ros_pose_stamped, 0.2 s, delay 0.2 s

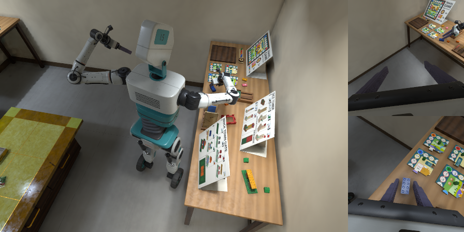R 641 -223 60, 38 37 -85, 69 -72 0, 50. L 296 419 451, 65 -20 -73, -27 -96 1, 128. Base. Camera -743 -507 1391, 54 27 -80, 45 -90 0
right_pose: {position: {x: 0.6409, y: -0.2231, z: 0.0595}, orientation: {x: -0.892, y: -0.359, z: -0.255, w: 0.105}}
right_gripper: {position: 0.0498}
left_pose: {position: {x: 0.2959, y: 0.4191, z: 0.4509}, orientation: {x: 0.922, y: -0.125, z: 0.362, w: 0.057}}
left_gripper: {position: 0.1280}
base: {forward: 0.0000, left: 0.0000, turn_left: 0.000}

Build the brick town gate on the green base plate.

right_pose: {position: {x: 0.6426, y: -0.2233, z: 0.0438}, orientation: {x: -0.892, y: -0.357, z: -0.256, w: 0.104}}
left_pose: {position: {x: 0.2958, y: 0.4192, z: 0.4509}, orientation: {x: 0.922, y: -0.125, z: 0.362, w: 0.057}}
